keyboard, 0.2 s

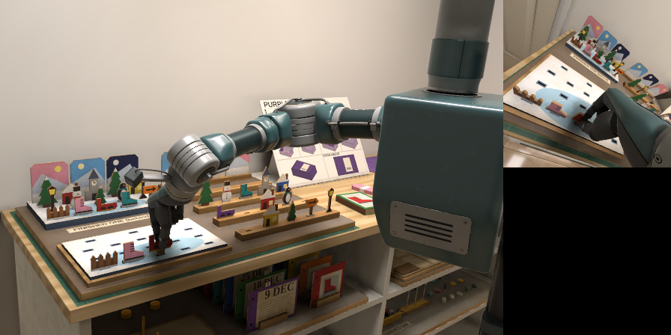R -156 418 917, 0 100 0, -52 0 85, 0, tips 15 39 124, 16 53 126, 7 45 63, -10 43 56, -22 42 51. Base. Camera 1280, 2 27 96, 100 -6 0

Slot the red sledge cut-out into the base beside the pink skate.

> f5 s1 i1 j1
